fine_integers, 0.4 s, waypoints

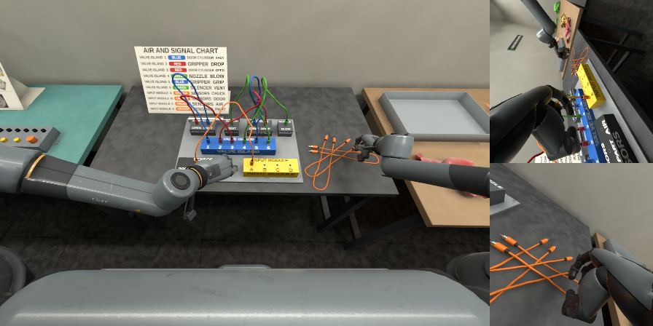R 587 -473 58, 1 0 -100, 97 -25 1, 8, tips 18 28 108, 25 62 109, 6 44 75, -13 41 67. L 451 84 175, 67 16 -73, -29 96 -6, 10, tips 17 -28 107, 26 -65 109, 6 -44 75, -13 -41 67. Base. Head 0 57. Camera 120 0 715, 54 0 -84, 0 -100 0
58731,-47341,5752,24762,19172,73,847,1750,2787,10767,2532,6216,10921,560,4352,7493,-1315,4070,6667,45098,8413,17500,-3759,23604,708,997,1698,-2796,10746,2560,-6504,10906,560,-4382,7478,-1314,-4058,6652,0,0,0,-6,9994

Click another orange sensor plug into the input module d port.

59793,-47407,200,24856,19085,57,755,1755,2987,10725,2524,6303,10866,560,4368,7435,-1306,4079,6688,45097,8413,17501,-3759,23604,707,1035,1670,-2809,10764,2545,-6472,10875,560,-4383,7488,-1347,-4055,6585,-1,0,-3,-5,9988
